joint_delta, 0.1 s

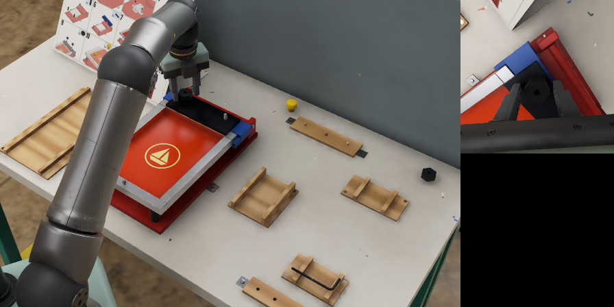R joints -42 47 15 66 -12 69 -33, 451 498 106, 0 -1 -100, 100 1 0, 44. Torso joints 497. Base. Camera 78 -660 1121, 27 65 -71, 92 -39 0

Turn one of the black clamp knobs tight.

R531507559503451503253500 B500500500
